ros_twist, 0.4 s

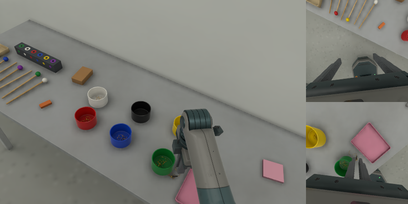R 429 -676 876, 0 0 -100, -100 -6 0, 14. L 644 79 1038, 0 0 -100, 0 -100 0, 128. Camera 54 -502 1630, 67 -10 -74, -7 -100 7

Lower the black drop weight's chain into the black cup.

right_twist: {linear: {x: 0.002, y: -0.001, z: -0.120}, angular: {x: 0.00, y: 0.00, z: 0.00}}
right_gripper: {position: 0.014}
left_twist: {linear: {x: 0.000, y: 0.001, z: 0.000}, angular: {x: 0.00, y: 0.00, z: 0.00}}
left_gripper: {position: 0.128}
